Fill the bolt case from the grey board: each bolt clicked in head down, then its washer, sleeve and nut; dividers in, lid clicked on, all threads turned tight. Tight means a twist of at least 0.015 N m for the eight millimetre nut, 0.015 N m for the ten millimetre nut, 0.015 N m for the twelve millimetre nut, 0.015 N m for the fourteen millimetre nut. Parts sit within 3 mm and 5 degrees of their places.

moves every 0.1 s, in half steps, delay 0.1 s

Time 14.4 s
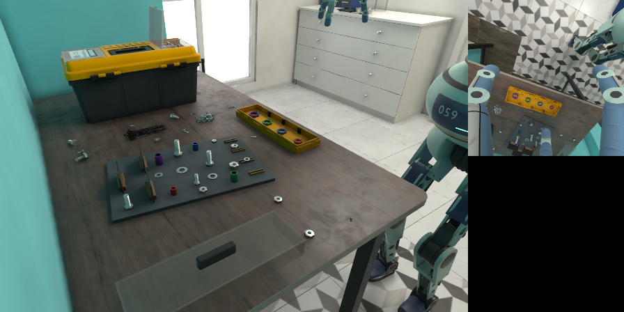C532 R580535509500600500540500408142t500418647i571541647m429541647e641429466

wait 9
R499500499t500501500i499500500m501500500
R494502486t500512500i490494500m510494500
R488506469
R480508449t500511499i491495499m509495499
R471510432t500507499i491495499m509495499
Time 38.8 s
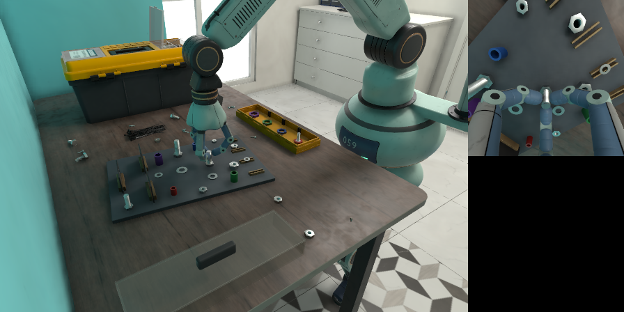C532 R482602416500600500569500427010t500487633i511506633m489507633e547489443

Rt500500499i498499498m502499498
Rt500502497i496498496m505497496
Rt500504496i493496494m507496494
hold
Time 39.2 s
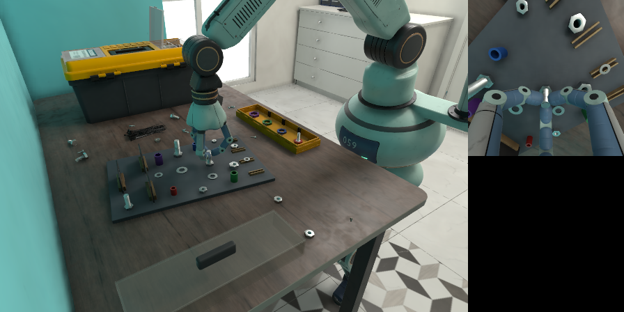C532 R482602416500600500569500427008t500487633i510506633m490506633e547489443

hold
Ri494497496
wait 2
R500486500
R500470500
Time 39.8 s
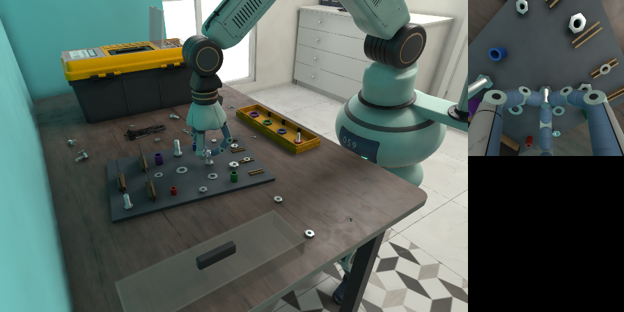C532 R482602416500600500569500427007t500488632i510505632m490505633e547489443

R501450501500506500500
R504436507500514500500
R520440528500524500500
R536454552500532500500
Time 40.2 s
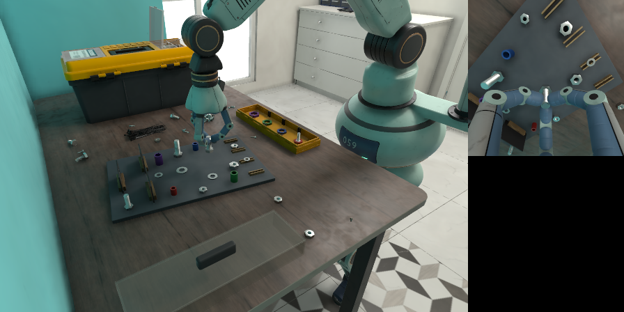C532 R484590418500600500561500421007t500488632i510505632m490505633e553482446

R544472566500536500500
R549486570500538500500
R550496572500538500500
R552498573501538499500
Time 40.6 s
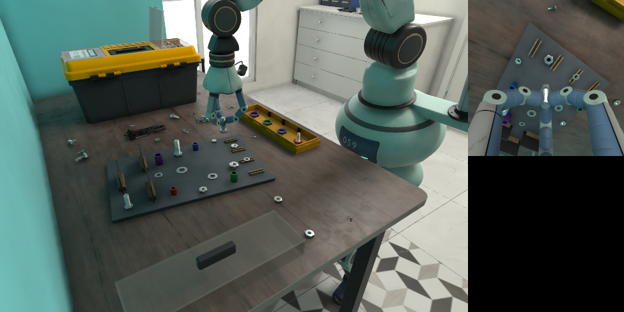C532 R493586431499600499540500408007t500488632i510505632m490505633e560474452

R552500573501538499500
R550500572500536500500
R550500572500536500500
R550498572501538499500
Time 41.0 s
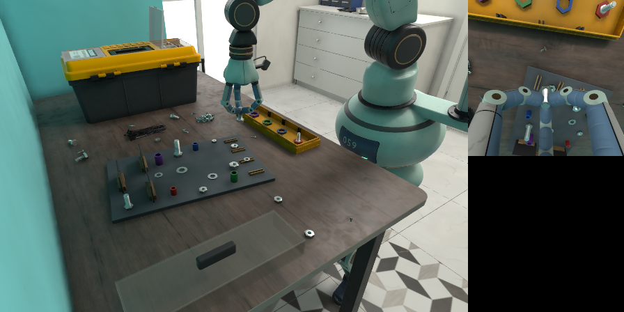C532 R504586447499600499513499401007t500488632i510505632m490505633e569467458

R550498572501538499500
R550500572500536500500
R549504570500536500500
R549510570501536499500
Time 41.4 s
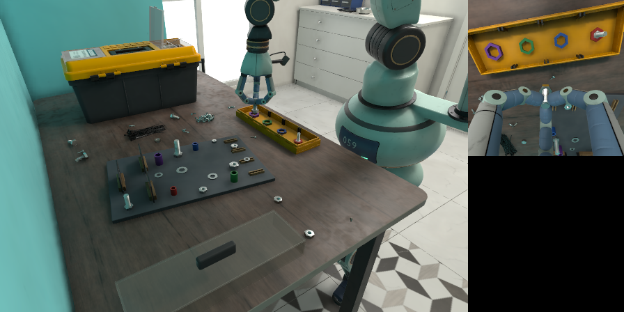C532 R516586465498600499481498402007t500488632i510505632m490505633e579462464

R546522565501536499500
R539534555500534500500
R524546535500526500500
R509552514501518499500
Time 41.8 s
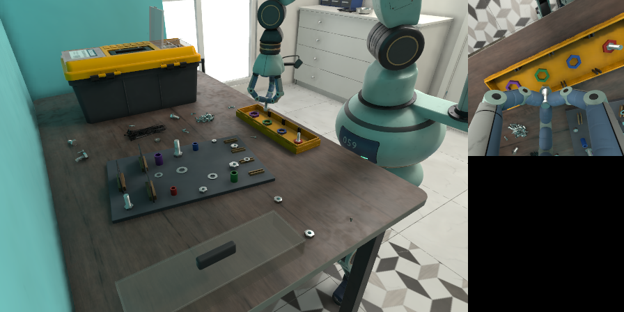C532 R524593476498600499458498409007t500488632i510505632m490505633e578462466

R501544501501510499500
R501528499
R500514500
R500504500
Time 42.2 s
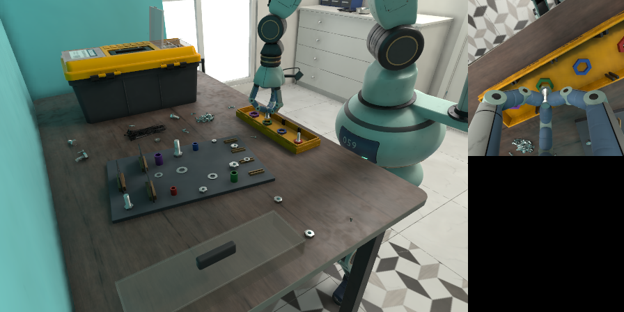C532 R525600476499600499454499411007t500488632i510505632m490505633e571464467

hold
hold
R503502500500498514500
R507506501499498527500
R509506503500500520500
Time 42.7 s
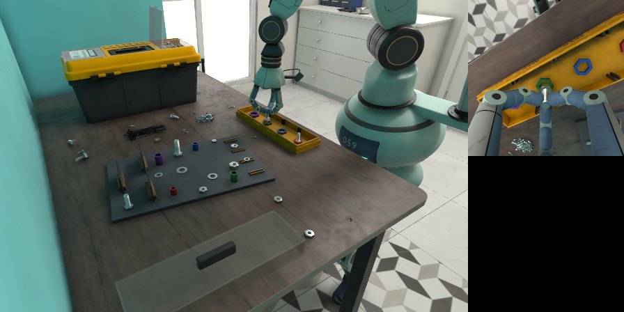C532 R525601476492600499455495411007t500488632i510505632m490505633e574463467

R503504503
hold
R500502500
R503502500
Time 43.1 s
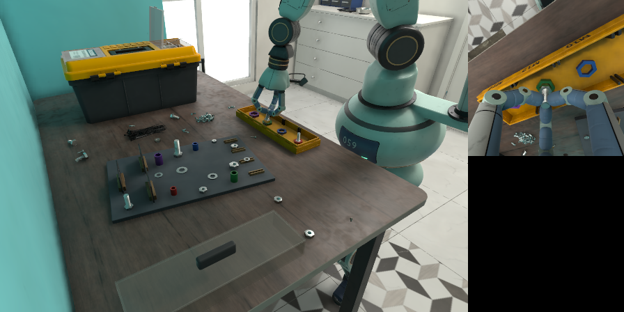C532 R525601477486599499455493411007t500488632i510505632m490505633e574463467

hold
R499502499500500494500
R496504499500500489500
R494508500500500486500
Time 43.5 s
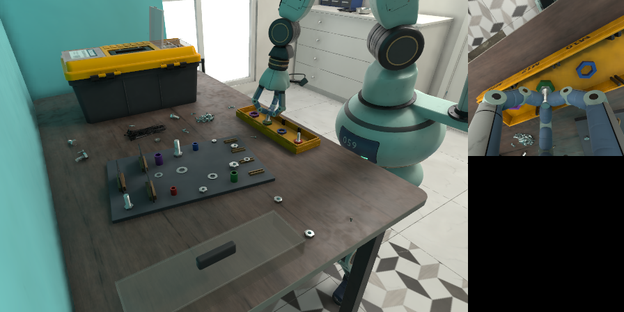C532 R526602477487599499455494411007t500488632i510505632m490505633e574463467

R493510501500500483500
hold
R499502499501500496500
hold
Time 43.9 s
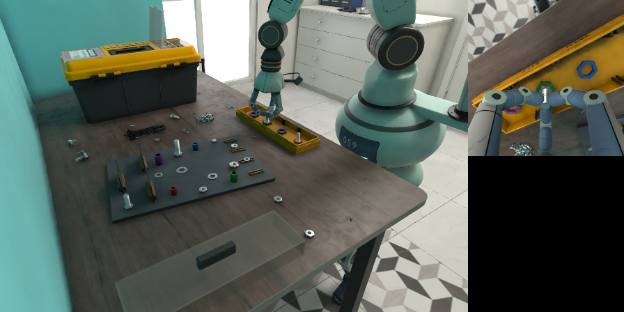C532 R525603477498600499455498411007t500488632i510505632m490505632e569466467

R500502500
hold
R500508500
R500514500
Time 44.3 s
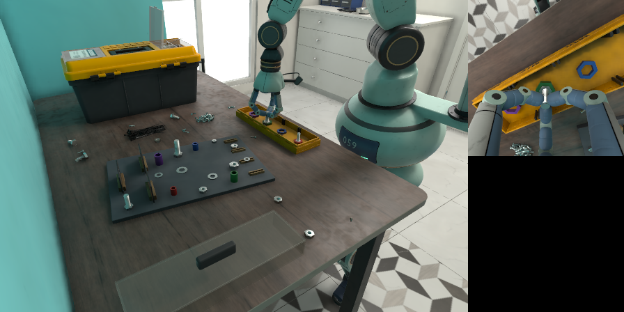C532 R525603477498600500455499411007t500488632i510505632m490505632e569466467

R500518500
R501520501i495496497m505496497
R501520501
R500522500
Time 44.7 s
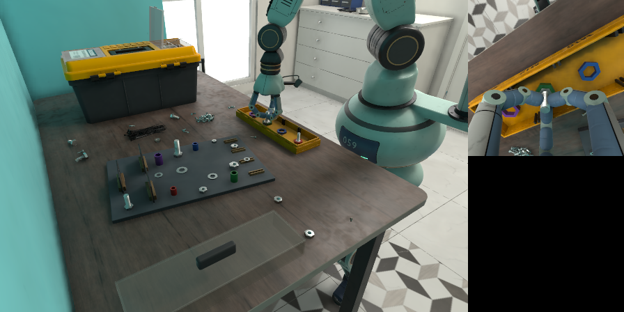C532 R525606477498600500455499411007t500487632i509506632m491506631e566467467

R500524500
R501524501
R503526500
R501528501
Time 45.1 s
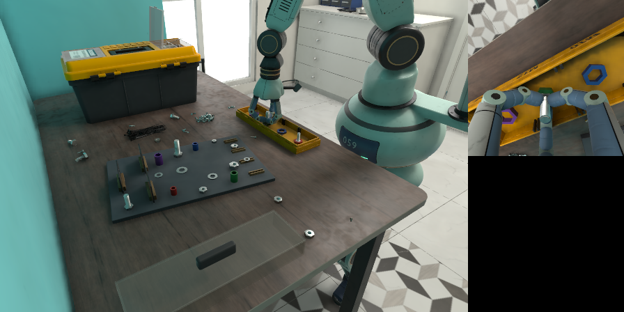C532 R525609477498600500455499411007t500487631i510506631m491505631e563469467

R500532500
R500534500
hold
hold
